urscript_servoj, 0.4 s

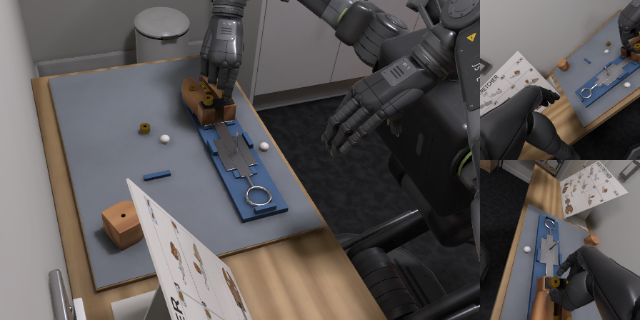R joints 125 62 -87 114 118 -71 -15, 439 -176 103, 0 -1 -100, 35 94 -1, 13, tips 15 27 124, 15 67 125, 6 43 74, -10 40 66, -22 39 59. L joints 138 35 -59 129 109 -114 98, 311 105 208, 0 0 -100, -100 0 0, 96, tips 15 12 123, 21 -106 124, 4 -106 125, -13 -107 122, -28 -104 102. Torso joints 140. Camera 715 605 718, -27 -66 -70, -95 30 9
servoj([2.1843, 1.0818, -1.5111, 1.9949, 2.0531, -1.2309, -0.2538]) # right
rq_move(220) # right
set_thumb([0.015, 0.027, 0.124]) # right
set_index([0.015, 0.067, 0.125]) # right
set_middle([0.006, 0.043, 0.074]) # right
set_ring([-0.010, 0.040, 0.066]) # right
set_little([-0.022, 0.039, 0.059]) # right
servoj([2.4172, 0.6047, -1.0296, 2.2575, 1.8997, -1.9862, 1.7174]) # left
rq_move(0) # left
set_thumb([0.015, 0.012, 0.123]) # left
set_index([0.021, -0.106, 0.124]) # left
set_middle([0.004, -0.106, 0.125]) # left
set_ring([-0.013, -0.107, 0.122]) # left
set_little([-0.028, -0.104, 0.102]) # left
set_torso([0.140])

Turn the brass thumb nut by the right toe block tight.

servoj([2.0175, 0.8261, -1.3937, 1.6307, 2.3738, -1.7028, -1.2069]) # right
set_index([0.015, 0.066, 0.125]) # right
set_little([-0.021, 0.039, 0.059]) # right
servoj([2.4160, 0.6051, -1.0295, 2.2604, 1.9003, -1.9851, 1.7195]) # left
set_torso([0.141])
